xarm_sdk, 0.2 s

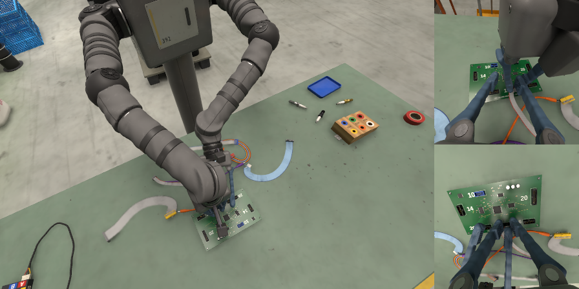R 698 -203 29, -5 3 -100, -5 -100 -3, 16. L 701 -177 49, 75 -29 -60, -36 -93 0, 40. Camera 898 -252 692, -51 22 -83, 51 85 -9
right.set_servo_cartesian([698.5, -203.2, 29.0, -178.2, 2.7, -2.7])
right.set_gripper_position(110)
left.set_servo_cartesian([701.3, -177.0, 48.7, 180.0, -53.4, -21.4])
left.set_gripper_position(274)

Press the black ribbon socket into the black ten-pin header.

right.set_servo_cartesian([698.5, -203.2, 28.3, -178.2, 2.7, -2.7])
right.set_gripper_position(66)
left.set_servo_cartesian([700.0, -176.7, 42.7, 180.1, -53.3, -21.5])
